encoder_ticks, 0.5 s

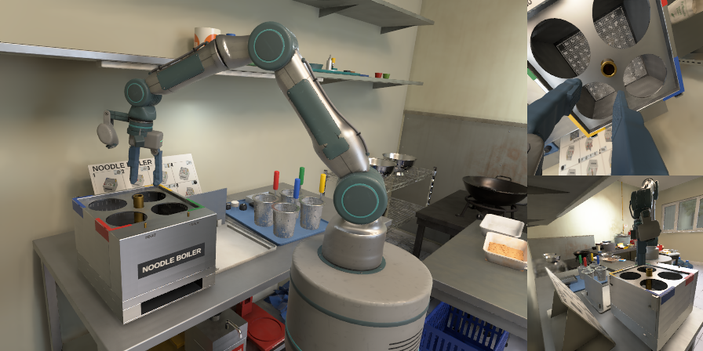R joints -44 31 85 1 57 74, 479 441 294, 7 10 -99, 51 85 12, 52. Torso joints 197. Base. Camera -539 642 602, 82 -51 -27, -51 -86 6
1547,2397,3018,2063,2696,2892,52,197,0,0,2048

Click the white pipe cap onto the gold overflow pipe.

1692,2368,3101,2016,2633,2715,52,197,0,0,2048
